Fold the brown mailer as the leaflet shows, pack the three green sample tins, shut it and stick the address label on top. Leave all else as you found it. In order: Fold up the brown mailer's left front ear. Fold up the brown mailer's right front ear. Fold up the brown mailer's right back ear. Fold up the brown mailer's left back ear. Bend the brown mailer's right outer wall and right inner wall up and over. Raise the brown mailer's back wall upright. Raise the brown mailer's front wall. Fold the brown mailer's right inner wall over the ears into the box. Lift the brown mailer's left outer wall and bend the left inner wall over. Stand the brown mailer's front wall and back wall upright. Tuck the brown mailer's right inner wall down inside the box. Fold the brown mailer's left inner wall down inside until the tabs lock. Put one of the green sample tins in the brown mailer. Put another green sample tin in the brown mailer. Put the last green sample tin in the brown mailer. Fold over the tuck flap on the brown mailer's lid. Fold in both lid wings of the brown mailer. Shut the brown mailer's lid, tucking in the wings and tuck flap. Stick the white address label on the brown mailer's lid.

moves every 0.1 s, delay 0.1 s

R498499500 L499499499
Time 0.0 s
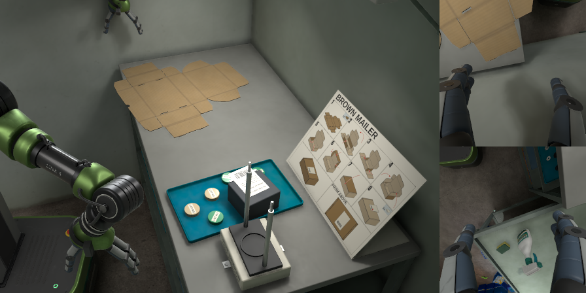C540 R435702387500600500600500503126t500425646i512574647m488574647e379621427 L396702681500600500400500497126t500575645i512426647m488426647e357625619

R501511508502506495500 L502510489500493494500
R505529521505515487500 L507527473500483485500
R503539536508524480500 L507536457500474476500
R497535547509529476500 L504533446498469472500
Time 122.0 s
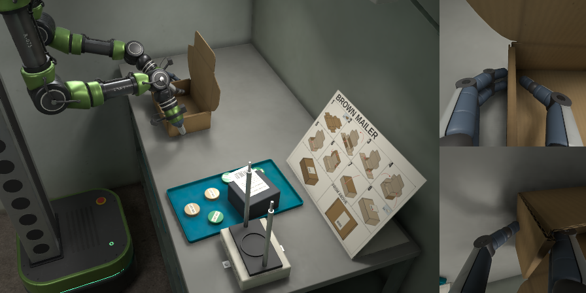C540 R466741554520594529457482588003t500504643i512525644m488525644e376667509 L461737620570568522530500405026t500523643i512479645m488480644e337667610

Li500492501m500491502
Lt500504501
Rm500482493 Li500498500
hold
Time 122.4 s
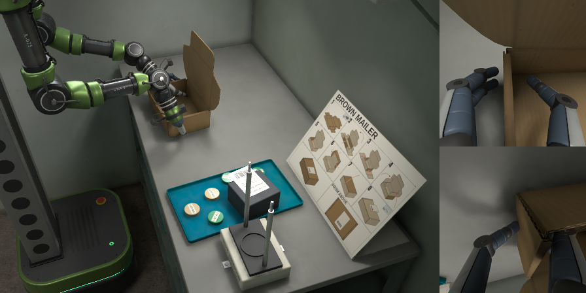C540 R466741554520594529457482588003t500504643i512524644m488525644e376667509 L461738620570568522530500405048t500533646i512468646m488468647e337667610

hold
L492482497t500491500i500508500m500508500
L485465493t500496499i500502500m500503500
L482453488t500487496i500509498m500510498
L484452484t500495500i500504500m500505500
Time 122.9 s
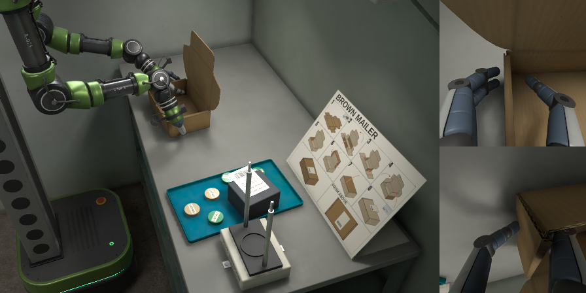C540 R467741554520594529457482588003t500504643i512524644m488525644e376667509 L459733619570568522530500405040t500529646i512472646m488472647e333667610

L493456476t500497501
L501462468t500500502i500502501m500499501
L510469460497500501500t500497499i500502500m500504499
L516476454492499503500t500487495i500509497m500516495
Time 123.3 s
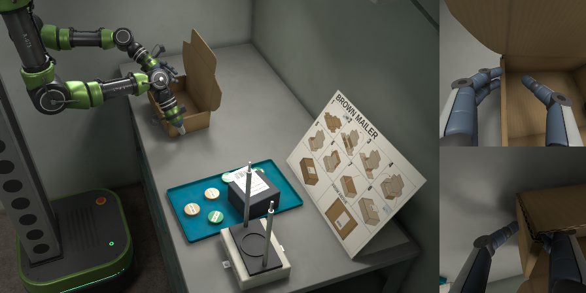C540 R466741554520594529457482588003t500503644i512523644m488524644e376667509 L455718611570568522530501405034t500524645i512476646m488470648e326667609

Rt500516491i500481492m500485494 L523485450484498506500t500479491i500515495m500529492
L528494446476497509500t500478490i500518494m500541490
Rt500528480i500489497m500494499 L532503443469496512500m500551490
Ri500492498 L534510439464495514500t500494497
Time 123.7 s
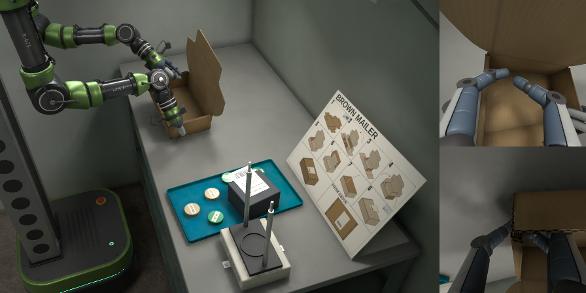C540 R466740552520594528457483589004t500496647i512517642m488516641e376667509 L462710598566574516533491406025t500505638i512489642m488438646e334667610

Ri500494499 L533515434460494515500t500499500i500503499m500572495
R501501499500500500500 L502501499500500500500t500503502i500499500m500578506
Rt500538477 L495501505504500496500t500507504i500496502m500581511
Lt500518507i500487504m500568513
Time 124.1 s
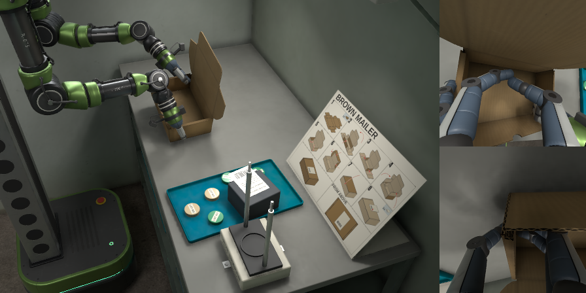C540 R466740550520594526458484590005t500490647i512512642m488513641e375667508 L469710589555583503536480409035t500501636i512493641m488406633e346666609

L497500503t500526508i500480505m500554511
Rt500532479 Lt500523506i500481504
R500500509 Lt500515503m500550504
L497510498m500558502
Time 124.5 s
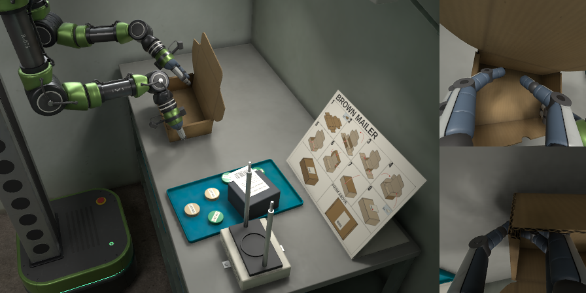C540 R466740548520595525459485590004t500495646i512516643m488515642e375667508 L469709592558581509535485407058t500524644i512476646m488423642e344667609

L494516502m500565500
L492523504m500570496
L491527504m500574492
L490529503m500575490
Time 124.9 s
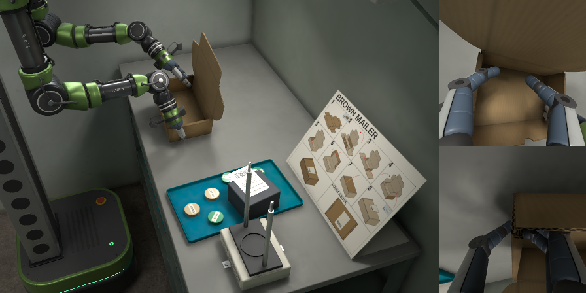C540 R466740549520595525459485590004t500495646i512516643m488515642e375667508 L468711595559581509535484408064t500531645i512471646m488430643e343667609

L490529502m500573488
L491527499
L493524498m500570486
Rt500531480 L495518495
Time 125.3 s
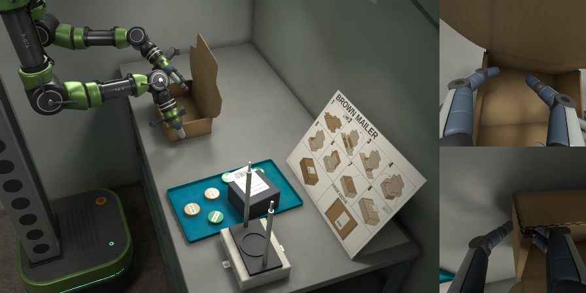C540 R466740549520595525459485590004t500495646i512517643m488516643e375667508 L465719599559580509535484408059t500531645i512470646m488439645e340667610

Lm500568485
hold
hold
hold
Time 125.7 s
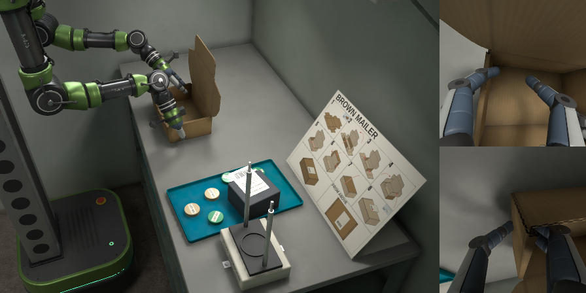C540 R466740548520595525459485590004t500495646i512517643m488517643e375667508 L464723601559580509535484408057t500531645i512470646m488442646e340667610

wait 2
L497502493t500511500i500489500m500556489
L495501498t500520500i500480500m500549493
L493500501t500527500i500473500m500542497
L493498503t500526500i500474500m500535501
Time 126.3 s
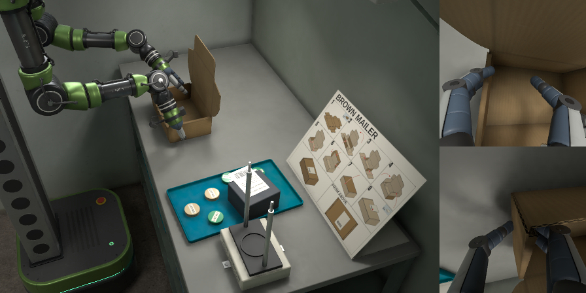C540 R466740548520595525459485590004t500496645i512517643m488517643e375667508 L463723601559581508535483408074t500543646i512459647m488445646e339667610

L492491502i500475499m500533502
L492482499i500487499m500530502
Rm500493498 L491475495497499500500i500496499m500527501
Rt500528482i500489497 L490473492i500501500m500524501
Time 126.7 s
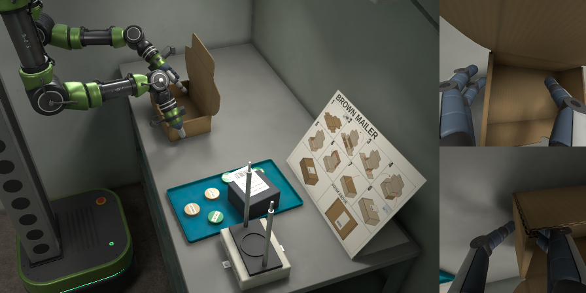C540 R467740550520594526458484590004t500498645i512519644m488519643e375667508 L460719603559581507536482408106t500565646i512435646m488449649e336667610

L493480492m500520500
L496490494m500517500
Lm500513500
Lm500511500
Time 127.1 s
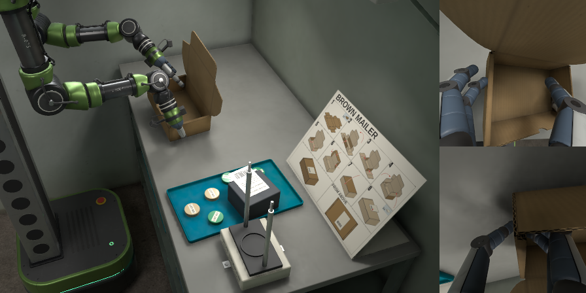C540 R466740550520594526458484589003t500498645i512519643m488519643e375667508 L458712602558581507536481409105t500565646i512436646m488450650e333667610

Lm500508500
Lm500507500
L499505498t500508500i500492500m500498502
L499513499t500510500i500490500m500493502
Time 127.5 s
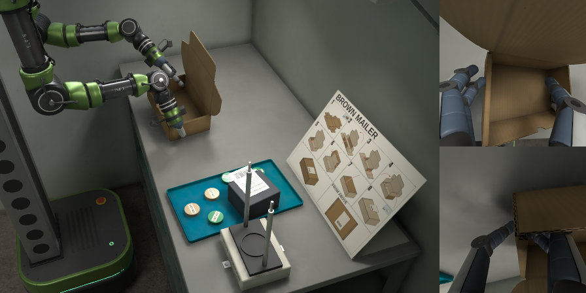C540 R467740550520594527458484589003t500499645i512519643m488520643e375667508 L458712601558581506536481409108t500565646i512436646m488446649e333667610

L498520502m500491502
Rt500525483i500486496m500489497 L497524505m500492500
L495523510m500494499
L492519514m500495498
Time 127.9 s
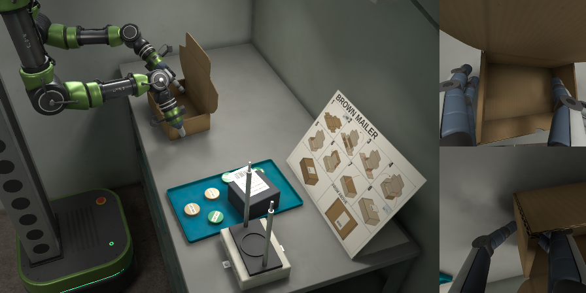C540 R467740551520594527458484589004t500501644i512521644m488522644e375667508 L458719602558581506536480409126t500575646i512426646m488432650e333667610

L489512519m500495498
L487505525m500496498
Rt500523484i500483494m500486495 L488500523m500497498
L492499515
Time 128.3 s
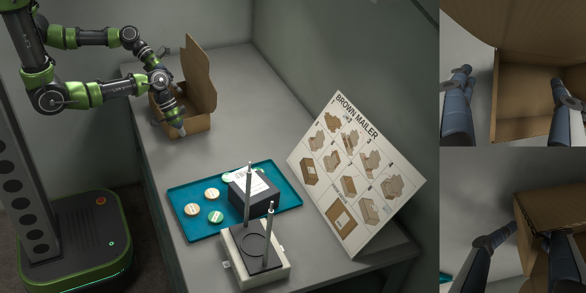C540 R467740551520594527458484589004t500501644i512521644m488522644e375667508 L454723609559581505536480409126t500575646i512426646m488427648e331667610

hold
hold
hold
R499499500t500518489i500487496m500489497 L499488501t500496500i500505500m500504500
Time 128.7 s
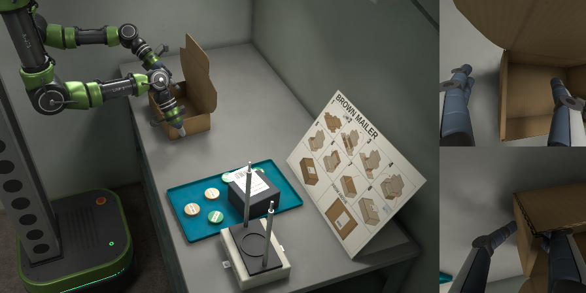C540 R467740551520594527458484589004t500501644i512521644m488522644e375667508 L453723612559581505536480409126t500575646i512426646m488426647e330667609

R499498501t500506497i500496499m500496499 L499476502t500488500i500513500m500512500
R499497502t500499500i500501500m500501500 L498466503m500512500
R500497502t500498500i500502500m500502500 L497464504t500489500i500511500m500511500
R500497502t500497499i500503500m500503500 L496463507t500489500i500511500m500511500
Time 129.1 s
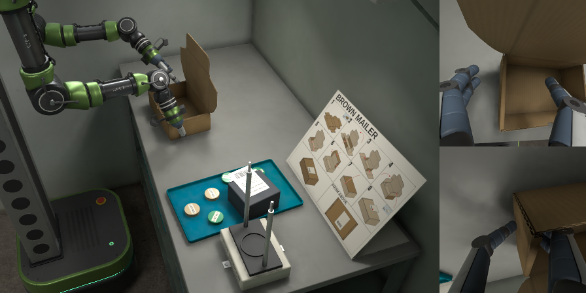C540 R467740551520594527458484589007t500499645i512522644m488523644e375667508 L453715612559581506536480409109t500564646i512438647m488438647e329667609

Rt500497499i500504500m500504500 L495465509t500489500i500512500m500511500
R500498501t500480499i500513501m500513501 L496474507t500489500i500512500m500511500
Rt500469501i500522502m500522502 L497486504t500490500i500512500m500511500
Rt500466501i500523502m500524502 Lt500489500i500512500m500511500
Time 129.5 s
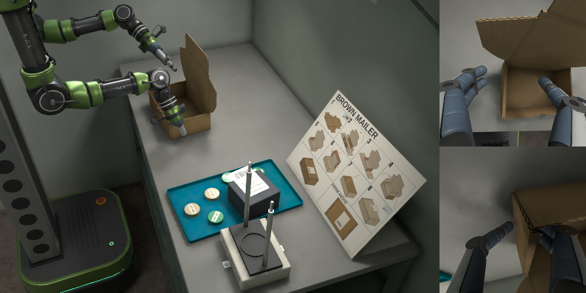C540 R467739552520594527458484589025t500488645i512530645m488531645e376667509 L452704615559581505536480409084t500551646i512451647m488450647e328667609

Ri500515501m500515501 Lt500489500i500505500m500510500
Ri500504500m500505500 Lt500496500i500505500m500505500
Ri500498500m500498500 Lt500496500i500503500m500504500
Ri500495500m500495500 Lt500495499i500506499m500504499
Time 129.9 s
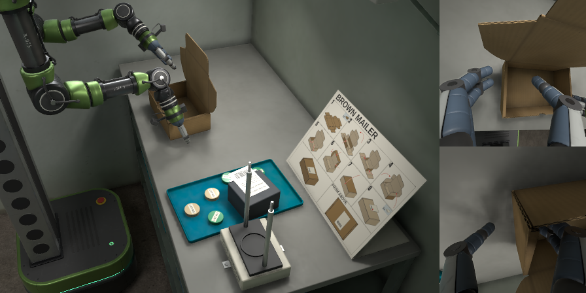C540 R467739552520594527458484589071t500460645i512548647m488549646e376667509 L452704615558581505536480409065t500542646i512459647m488460647e328667609

Ri500494500m500493500 Lt500498500i500502500m500502500
R497499499i500494500m500493500 Lt500494499i500505500m500505500
Ri500496500 Lt500501500i500499500m500499500
Li500499500m500499500
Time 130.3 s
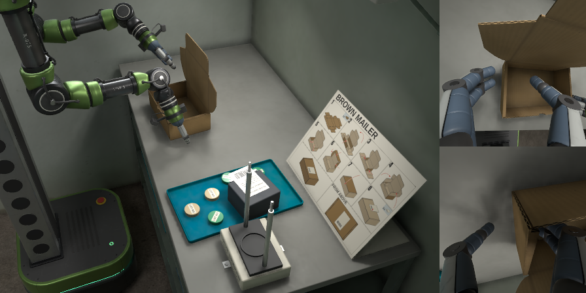C540 R467739552520594527458484589065t500459645i512541647m488542646e376667509 L452704615559581506536480409056t500537645i512464646m488464647e328667609

R499499499
hold
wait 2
R499480501 L497496504
R499462501 L494492508
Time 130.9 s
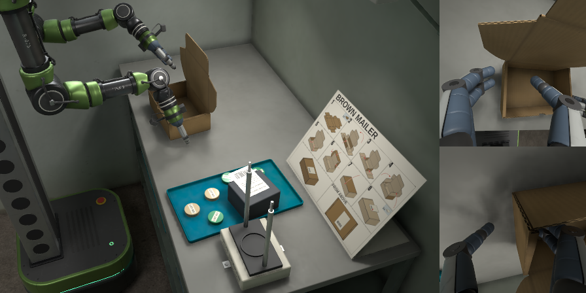C540 R466739552520594527458484589064t500459645i512540647m488541646e375667508 L452704615559581506536480409060t500539645i512462646m488462647e328667609

R498453501 L491488511
R498458499500503499500 L490487512
R498469492501510498500 L491487512
R498478484502518497500 L491488512499499500500
